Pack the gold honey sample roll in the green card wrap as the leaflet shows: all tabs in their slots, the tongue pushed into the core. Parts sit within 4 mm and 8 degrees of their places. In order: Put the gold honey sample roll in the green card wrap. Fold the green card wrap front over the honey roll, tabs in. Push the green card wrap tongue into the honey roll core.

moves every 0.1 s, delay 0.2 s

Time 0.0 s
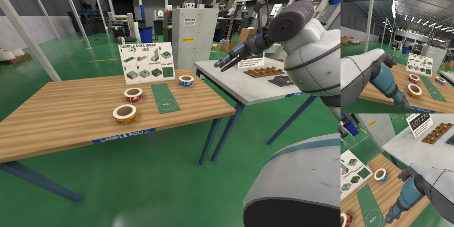C541 R559552393428567519552534579119t521486652i530630654m506630655e653575299 L402543289549558565559532426119t521513652i530370654m506370654e382623180

hold
R489504509503498497500 L504505512499497499500t500497501i500503501m500504500
R471511523508495492500 L510514532496492497500t500493501i500507501m500507500
R459516533511493489500 L514520546495489496500t500490501i500510501m500510500
R456517536512492488500 L515521550495488495500t500490500i500510500m500510500
R456516534513492488500 L516521548495488495500t500490500i500509500m500511500
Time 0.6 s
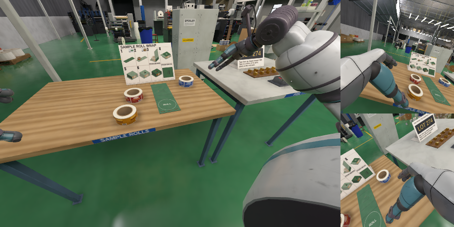C541 R549555401434572521549521584119t521486652i530630654m506630655e651568305 L405548300545559567567527431108t522506653i530379655m506377654e383623188

R457515533514492489500 L516520547495488496500t500490500i500509500m500511500
R456516533514492489500 L516520548495488496500t500490500i500510500m500511500
R456517534513492489500 L516521549495487496500t500489500i500510500m500510500
R456517533513492489500 L516521549495487496500t500489500i500510500m500510500
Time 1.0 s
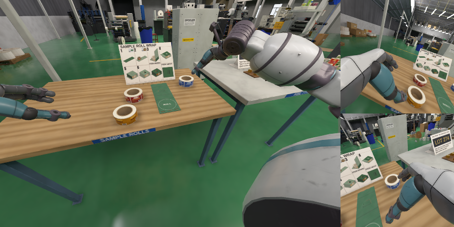C541 R531562416444579527540497592119t521486652i530630654m506630655e646553318 L411557321538561569580516442081t522493653i530391655m506392654e389625207

R457516533514493489500 L516521549494488496500t500490500i500510500m500510500
R456516533514493489500 L516520549494488496500t500490500i500511500m500511500e521495542
R456516533513492489500e462466534 L516521549495488496500t500492500i500505500m500505500e509487535
R456517533513492489500 L515525545496489496500t500498500i500504500m500504500e496481524
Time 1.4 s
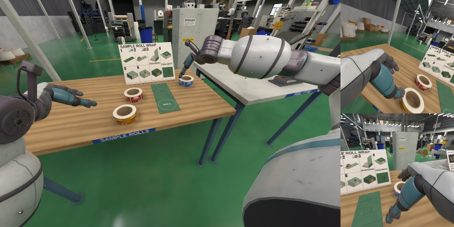C541 R516569428453581535529477593119t521486652i530630654m506630655e637540328 L417565339531565570588507454058t522482653i530403655m506403655e397625221

R456518533513492489500 L513530539496491497500t500498500e492483515
R455516533513492489500 L509533529498494498500t500498499i500505499e496492505
R455517533513492488500 L506536519t500499500i500501500e502506496
R456517533513492489500 L503529510e504510493
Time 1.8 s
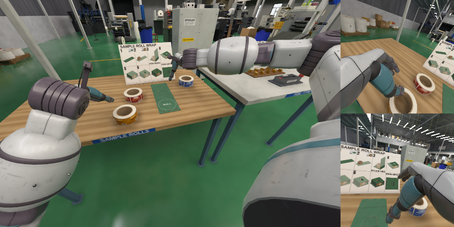C541 R495577445464581546510455589119t521486652i530630654m506630654e614524345 L422579358524568570595500468046t522476653i530409655m506409654e397619233

R456518532513492489500 Le503506495
R463521527511493491500 L500502500500500500500
R474526519509495493500 Lt500499500
R486529511505497496500
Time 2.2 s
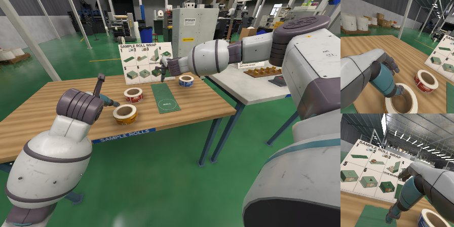C541 R478585458471578556492440580119t521486652i530630654m506630654e592521355 L423586361523568570595500468046t522476653i530409655m506409654e399621231

R494529504
R499521501
R500510500501500501500
hold
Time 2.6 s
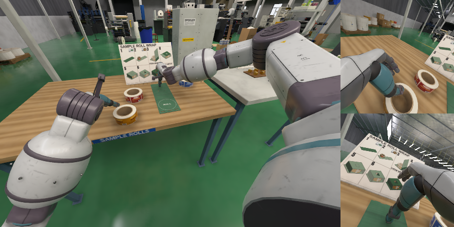C541 R475596461472577558487437577119t521486652i530630654m506630654e585525358 L423586360523568570595500468046t522475653i530409655m506409654e399621231

hold
R500501500499500499500 L500502501
R500503500493499498500 L499512505
R499506500486498496500 L499522509
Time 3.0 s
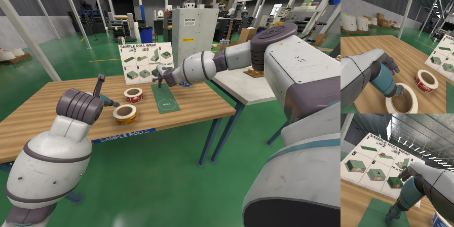C541 R474597461472576559488437576119t521486652i530630654m506630654e585526359 L423586361523568570595500468046t522475653i530409655m506409654e399621231

R499507500483497495500 L500525510
R499507500483497495500 L500525510e504508494
R499508500483498495500t500498499 L501523508e503506494
R498508500484498495500t500498499 L502520507t500498500i500503500m500502500e504507495
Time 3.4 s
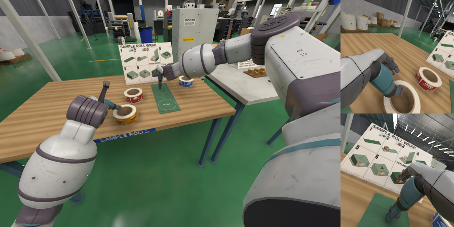C541 R474600461476589539481456588119t522487652i530630654m506630654e581518358 L423596365524568569595500468046t522475653i530409655m506409654e401624229

R498509500490499497500t500497499 L502519506t500495500i500506500m500505500e505507495
R500510499 L502519505i500506500m500505500
R503509494t500499500 L501512503t500496500i500506500m500505500
R504508489500500500500 L501504502t500496500i500507500m500505500
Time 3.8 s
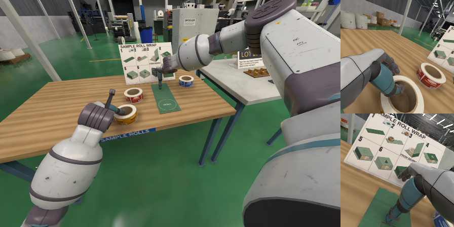C541 R474603460479595524478471593119t522487652i530630654m506630654e574511359 L424605367524568570595500468037t522471653i530414655m506413654e403627227

R504508487 Lt500496500i500507500m500505500
R504507487t500493498 Lt500496500i500507500m500505500
R505507487t500492497 Lt499495500i500507500m500505500
R504505488t500492497 Lt499495500i500507500m500505500
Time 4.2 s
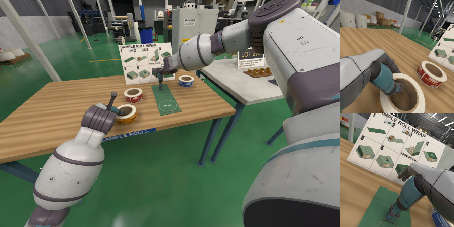C541 R475603456479595523477473594119t521491653i530630654m506630654e576511358 L424606368524568570595500468027t522467653i530422655m506419655e403628227

R502495492501500499500t500493497 Lt500495500i500507499m500505500
R499483496499500498500 Lt500500499i500502499m500505500
R495478495495499494500t500499500 Lm500505500
R493482491491499490500t500503502 Lt500493498i500506498m500501499
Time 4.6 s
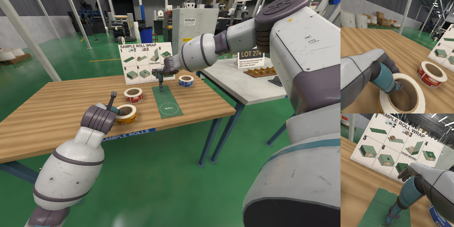C541 R476601451481596522477474594119t522482650i530630654m506630654e580508356 L424605367523568570595500468018t521465654i530427655m506425655e403628227

R491485489490499488500t500504502 Lt502481496i500513496m500503498
R491489489490499488500 Lt503471492i499518494m500506497
R495493493 Lt503469490i499520492m500508496
R498498497498500497500 Li499521492
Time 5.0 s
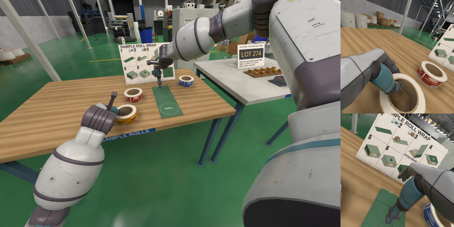C541 R474595447496600509473490596119t522486652i530630654m506630654e569497354 L424606368523568570595500468015t521463653i530428655m506426654e403628227

Lt503471490
hold
hold
Rt521513503i501509497m500504500
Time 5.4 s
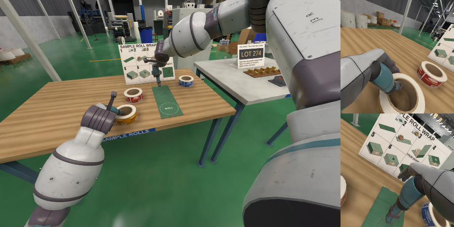C541 R473594446498600507472493596119t522486652i530630654m506630654e567496354 L424605367523568570595500468015t521462653i530428655m505426654e403628227

Rt558547496i503525488m500520496
Rt572582475i505534479m500536489
Rt545603450i506537470m500546478
Rt493595445i505522480m501532481
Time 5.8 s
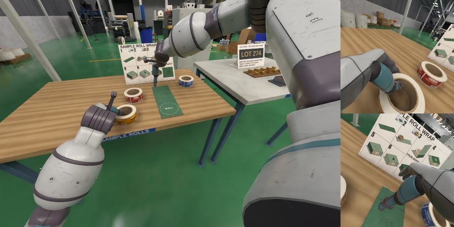C541 R473594446498600507472493596110t566516653i532647646m506645652e567496354 L424605367524568570595500468015t521462653i530428655m505426654e403628227

Rm501514489
Rt482521488i501503497m500508492
Rt492504499i499491507m500501498
Rt500498502i497464518m500478513
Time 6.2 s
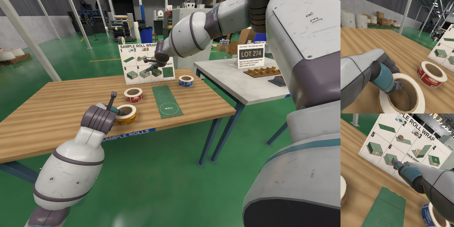C541 R473594446498600507472493596036t579624594i538676621m506685630e567496354 L424605367524568570595500468015t521462653i530428655m505426654e403628227

Rt504496503i496439513m500444518
Rt506494503i497445500m501432506
Ri499465491m500450493
Rm500476492
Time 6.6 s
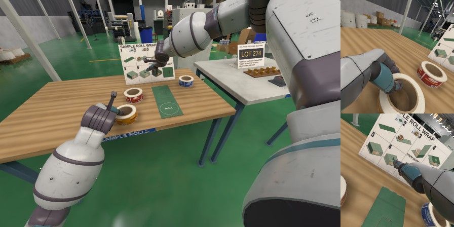C541 R473594446498600507472493596000t580621597i534624639m506642647e567496354 L424605367524568570595500468015t521462653i530428655m505426654e403628227

Ri500495497m500492496
hold
L500497500
L500481500
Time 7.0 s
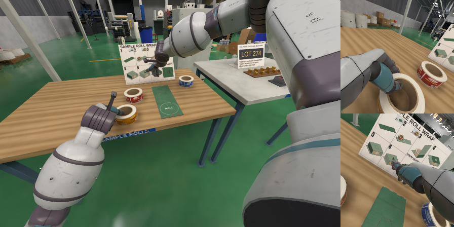C541 R473594446498600507472493596000t583618598i533601630m507606638e567496354 L424605367524568570595500468015t521462653i530428655m505426654e403628227

L501463501e494485518
L509455504500501500500e492477525
L519459507500502500500t508471490i499519492m501510496e486468527
L532474512500504500500e495474527
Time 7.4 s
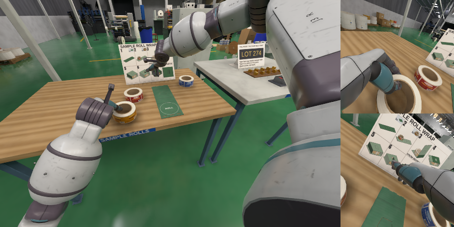C541 R473594446498600507472493596000t583618598i533601630m507605638e567496354 L425593368524568570595500468015t517463653i530430655m505424654e402622233

L541490516499504500500e510488526
L547502519499505499500e521498525
L547505519500505499500e523500522
L546507518500505499500t509470490e524501520
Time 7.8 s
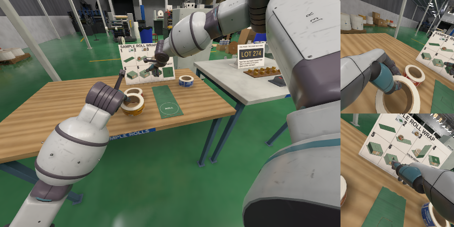C541 R473594446498600507472493596000t583618598i533601630m507605638e567496354 L442587375527568568593500462015t518463653i530430655m506425655e404615244

L546507518500505500500e525500520
L547507518500505500500e525500520
R500502501 L547507518500505499500e523496520
R500513504 L547507518500505499500t510470490m500511495e509483521
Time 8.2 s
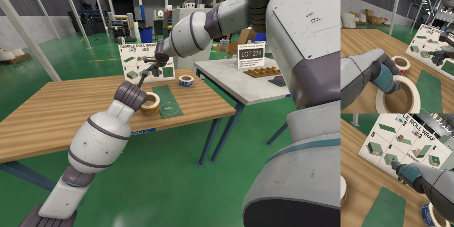C541 R473594446498600507472493596000t583618598i533601630m507605638e567496354 L459590382532568566590500456015t518463653i530430655m506425655e412615251

R500524507 L545508518500504499500e495469523
R500530506 L536515514500504500500e489468519
R500525503 L526520510e489475512
R500514500 L513515505500502499500e493486505
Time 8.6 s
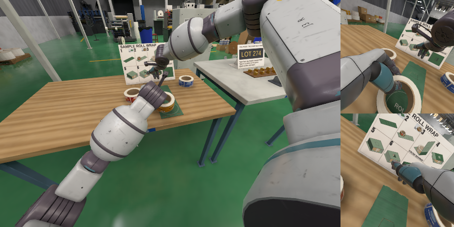C541 R473601448498600507472493596000t583618598i533601630m507605638e565498356 L479594390536568564587500451015t519463653i530430655m505425654e416609260

R500503499 Le496494501
hold
Lm501508497
hold
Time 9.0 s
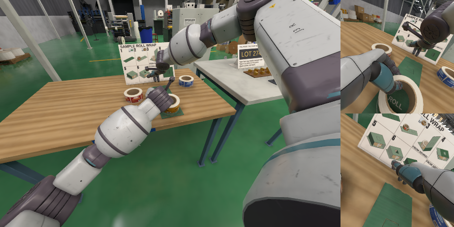C541 R473606448498600507472493596000t583618598i533601630m507605638e564501357 L484599392537568564586501449015t521463653i530430655m505427654e414602264

L500500500498500499500
L499502500494500499500e496487507
R500501499 L499504500490500499500e492475511
R500509496 L499506500490500499500e493475510
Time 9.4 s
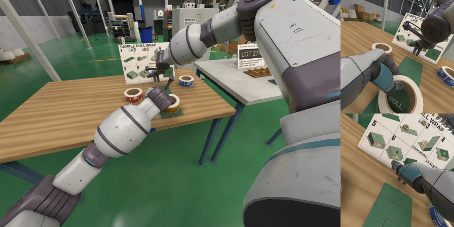C541 R473606448498600507472493596000t583618598i533601630m507605638e564501357 L484600392538570561586498449015t521463653i530430655m506426654e413600265

R500516493 L500507500493500499500e495482507
R500516493 L500508499e494488503
R500511496 L499507499498501500500e494491501
Le496496500
